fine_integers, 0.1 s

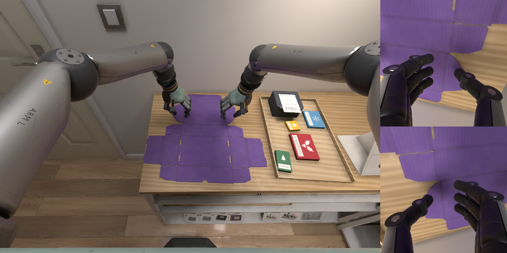R 672 -179 882, 5 20 -98, 3 98 20, 34, tips 0 -27 145, 23 25 147, 0 25 147, -23 25 147. L 683 44 884, 4 -20 -98, 4 98 -20, 34, tips 0 27 145, 23 -25 146, 0 -25 146, -23 -25 146. Base. Head 0 53. Camera 131 -1 1504, 60 0 -80, 0 -100 0
67247,-17860,88153,601,30806,3081,3448,0,-2705,14506,2303,2513,14682,0,2513,14682,-2303,2513,14682,68299,4429,88379,556,30841,-3178,3401,0,2693,14491,2303,-2478,14644,0,-2478,14644,-2303,-2478,14644,0,0,0,1,9203

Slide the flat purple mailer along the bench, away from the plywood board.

67679,-18015,85216,599,30822,3088,3390,0,-2777,14461,2303,2523,14676,0,2523,14676,-2303,2524,14676,68694,4368,85296,565,30859,-3179,3398,0,2686,14499,2303,-2464,14682,0,-2464,14682,-2303,-2464,14682,-4,0,4,29,9197
